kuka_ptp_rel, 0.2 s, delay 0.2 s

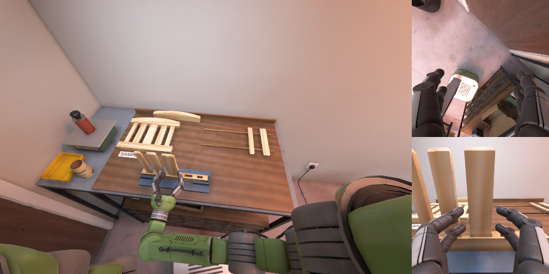R joints -76 -16 50 46 54 111 -27, 413 98 120, 97 -26 0, -26 -96 1, 58, tips 19 -37 146, 18 37 146, -18 37 146, -18 -37 146. L joints 97 -5 82 37 116 153 -138, 25 646 160, 0 0 -100, 92 39 -1, 126, tips 18 74 147, 18 -74 147, -18 -74 147, -18 74 147. Torso joints 783. Base. Camera 105 -9 744, 62 -10 -78, -15 -99 0

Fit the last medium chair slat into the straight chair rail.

R: GRIP(58.3)
